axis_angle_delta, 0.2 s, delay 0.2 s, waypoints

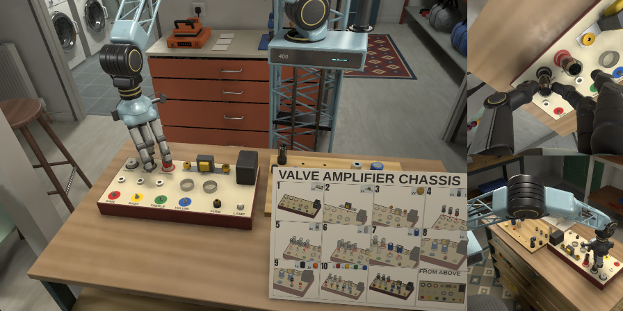R 697 -389 130, 3 3 -100, 58 82 4, 21, tips 0 -23 174, 30 95 176, 0 21 176, -30 95 176. Base. Camera 1363 160 708, -74 -29 -61, -33 94 -5

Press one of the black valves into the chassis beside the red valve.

position: 0.0 0.0 0.0; rotation: 0.87 0.49 0.00 0.4; gripper: 1.9; thumb: 0.0 -0.1 0.0; index: 0.0 0.0 0.0; middle: 0.0 0.0 0.1; ring: 0.0 0.0 0.0
base: 0.0 0.0 0.0
